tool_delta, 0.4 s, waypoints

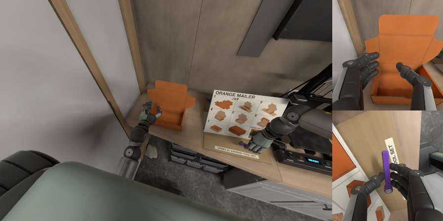R 502 646 262, -1 100 1, -47 1 -88, 9, tips 0 -15 145, 23 12 146, 0 12 146, -23 12 146. L -77 523 465, 24 19 95, 96 6 -26, 39, tips 0 29 145, 23 -28 147, 0 -28 147, -23 -28 147. Base. Camera 719, 0 77 64, 100 0 0

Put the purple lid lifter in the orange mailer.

R416556431501485549491t500512495i500493497m500493497r500493497 L500500499500500500501i500500499m500500500r500500500
